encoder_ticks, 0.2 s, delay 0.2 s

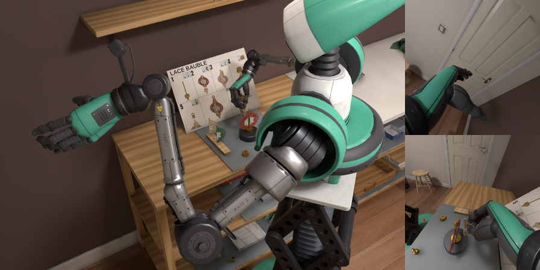R joints 15 57 -10 56 108 -89 -66, 368 -460 952, -29 39 -88, 71 71 8, 0, tips 15 40 123, 24 52 125, 6 52 124, -10 43 56, -22 42 51. L joints 43 45 5 127 12 -105 112, 479 411 1441, 95 -9 -31, -6 -99 10, 96, tips 15 12 123, 21 -106 124, 4 -106 125, -13 -107 122, -28 -104 102. Torso joints 414. Base. Camera -84 892 1875, 35 -72 -60, -92 -39 -6
2216,2699,1940,2682,3276,1032,1298,0,15,40,123,24,52,125,6,52,124,-10,43,56,-22,42,51,2533,2562,2104,3493,2185,853,3325,96,15,12,123,21,-106,124,4,-106,125,-13,-107,122,-28,-104,102,414,0,0,2048

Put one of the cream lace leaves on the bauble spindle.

2233,2691,1920,2662,3259,999,1250,0,17,57,116,21,43,121,5,45,120,-11,43,55,-21,41,52,2533,2562,2104,3493,2185,853,3325,96,15,12,123,21,-106,124,4,-106,125,-13,-107,122,-28,-104,102,414,0,0,2048
